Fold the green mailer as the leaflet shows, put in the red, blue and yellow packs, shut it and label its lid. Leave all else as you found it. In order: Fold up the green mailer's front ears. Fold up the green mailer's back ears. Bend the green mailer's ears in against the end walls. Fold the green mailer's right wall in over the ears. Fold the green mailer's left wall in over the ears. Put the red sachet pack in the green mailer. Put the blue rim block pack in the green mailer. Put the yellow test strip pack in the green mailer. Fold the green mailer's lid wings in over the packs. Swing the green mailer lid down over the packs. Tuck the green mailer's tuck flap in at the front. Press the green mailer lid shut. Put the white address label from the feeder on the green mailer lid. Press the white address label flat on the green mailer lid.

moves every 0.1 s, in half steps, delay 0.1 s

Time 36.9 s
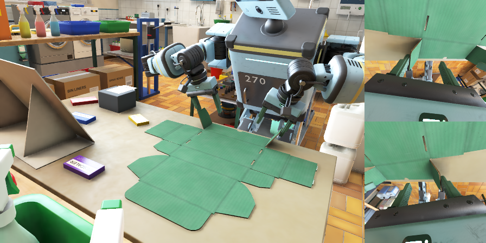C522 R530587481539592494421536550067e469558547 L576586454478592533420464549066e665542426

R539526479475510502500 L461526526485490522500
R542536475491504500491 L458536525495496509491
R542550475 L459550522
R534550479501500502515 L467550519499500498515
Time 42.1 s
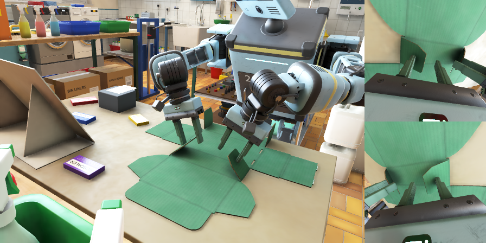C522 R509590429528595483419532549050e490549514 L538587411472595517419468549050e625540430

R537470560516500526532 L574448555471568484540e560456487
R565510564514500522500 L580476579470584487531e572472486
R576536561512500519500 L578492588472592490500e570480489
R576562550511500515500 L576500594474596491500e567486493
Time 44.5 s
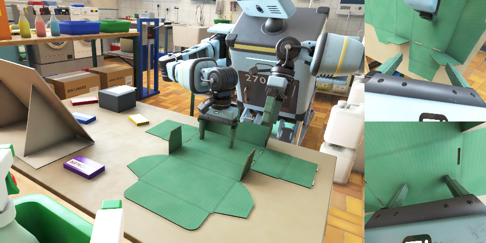C522 R531602449499600500415499552096e491553513 L568574432481593469548536580110e651527426

L475528452e487508499
L478534459
L482538469
L490532482
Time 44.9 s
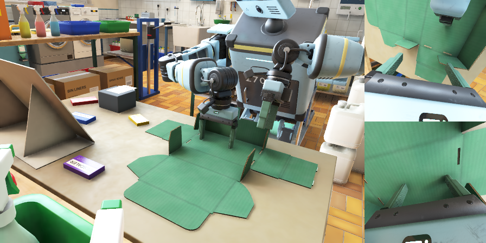C522 R531602449499600500415499552096e491553513 L562576424481593469548536580108e648528426

L497526493
hold
hold
L488520477507500495500
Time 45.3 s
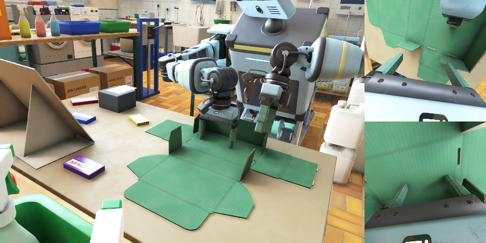C522 R531602449499600500415499552096e491553513 L561577422481593469548537580108e648528426

L472516451517500488500
L461510436520500487500
L460504437520500487500
L465516443523500488500
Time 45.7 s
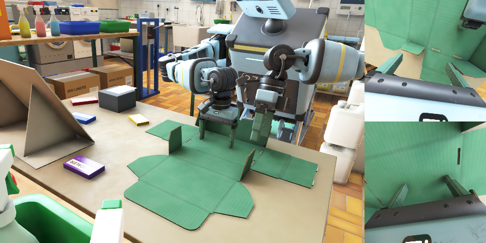C522 R531602449499600500415499552096e491553513 L556579414488597479550525583110e640530427

L477558462523500488500
L487590480521500489500e450540511
L493586490516500491500
L498560494510500493500
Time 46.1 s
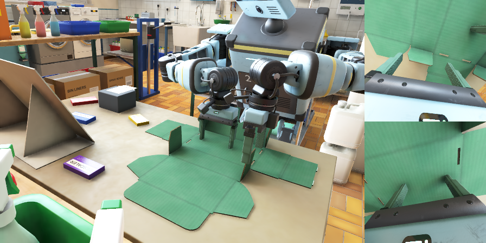C522 R531602449499600500415499552096e491553513 L551591406498600497551504586110e625537430

L499532498
hold
hold
hold
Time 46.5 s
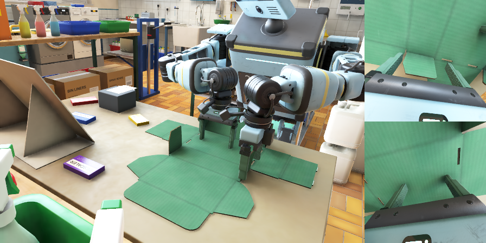C522 R531602449499600500415499552096e491553513 L551597406500600500552500586110e623539431

hold
hold
hold
L498504494
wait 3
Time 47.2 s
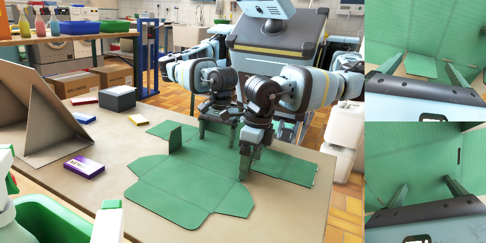C522 R531602449499600500415499552096e491553513 L551597405500600500552500586110e623539431

L502502499500504500500
L506496504500506500500
L510476509
L513456514502502499500
L516452521
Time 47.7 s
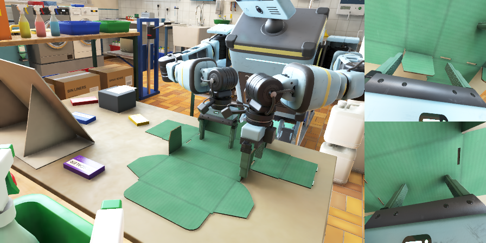C522 R531602449499600500415499552096e491553513 L553593407500600500554501584110e627537429

L520456531
L526462539507500495500e531474495
L529468546512500493500
L531478552519502488500
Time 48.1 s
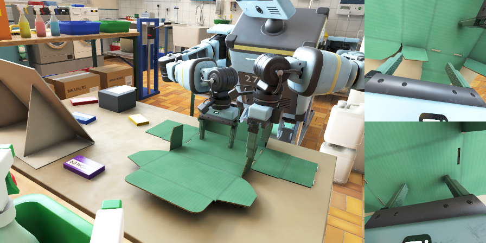C522 R531602449499600500415499552096e491553513 L557582413500600501554499584110e633531428

L533488551524502485500
L531498552525500483500
L530506550525500483500
L528516545522500486500
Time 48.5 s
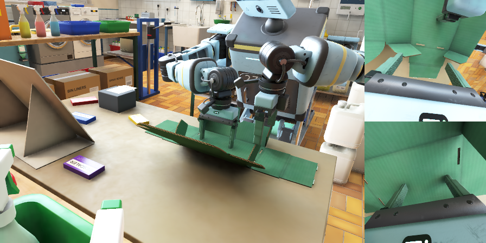C522 R531602449499600500415499552096e491553513 L563577422507599511554487583110e634530428

L526526539519500488500
L522532532517500488500e506514498
L517536525
L514536518503500497500
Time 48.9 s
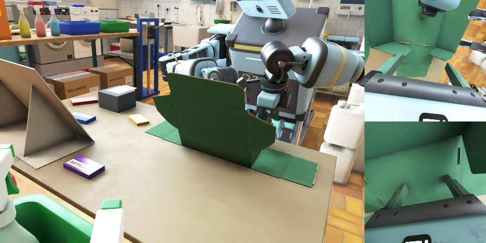C522 R531602449499600500415499552096e491553513 L568577431513597521553476581109e637532427

L510536509494502502500
L502534495490500507500
L494532485490500507495
L489532479491500504500
